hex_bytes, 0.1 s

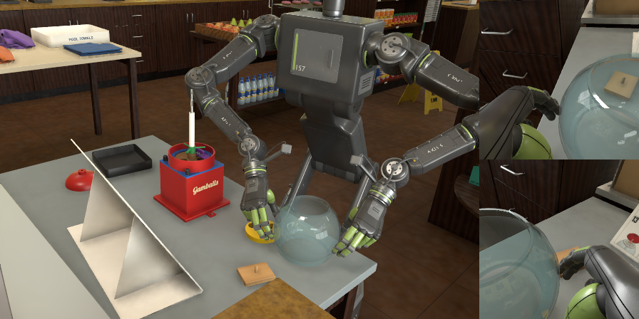R 120 648 966, 45 87 -18, -38 1 -93, 67, tips 13 6 124, 23 89 125, 7 89 125, -10 40 64, -21 40 58. L 283 646 910, -49 86 13, 24 -1 97, 69, tips 12 -5 124, 22 -89 125, 7 -88 125, -10 -40 65, -21 -40 58. Base. Camera 722, 2 43 90, 100 -5 0

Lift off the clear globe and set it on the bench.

7E38008398008008004CB8008008008008008008008008008008008008008008007E18058368008008004CB800800800800800800800800800800800800800800800800800800
